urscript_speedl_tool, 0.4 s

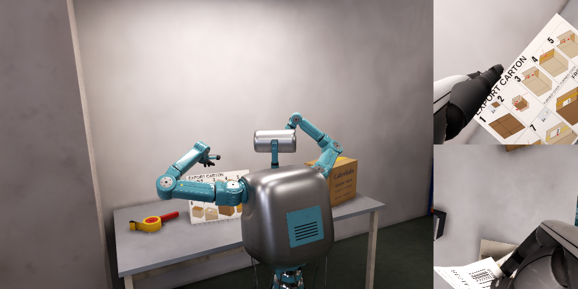R 348 406 1833, -85 37 37, 34 93 -15, 0, tips 15 40 124, 17 49 125, 6 45 62. L -81 515 1583, 0 100 9, 2 9 -100, 30, tips 55 -104 75, 27 -144 97, 4 -153 102. Base. Camera 1607, -1 21 98, 100 5 0

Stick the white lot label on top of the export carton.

speedl(in_tool([0.000, 0.000, 0.000, 0.00, 0.00, 0.00]), a=5) # right
rq_move(255) # right
set_thumb([0.000, 0.000, 0.000]) # right
set_index([0.000, 0.000, 0.000]) # right
set_middle([0.000, 0.000, 0.000]) # right
speedl(in_tool([0.000, 0.000, 0.000, 0.00, 0.00, 0.00]), a=5) # left
rq_move(178) # left
set_thumb([0.000, 0.000, 0.000]) # left
set_index([0.000, 0.000, 0.000]) # left
set_middle([0.000, 0.000, 0.000]) # left
set_base([-0.019, -0.160, 0.077])
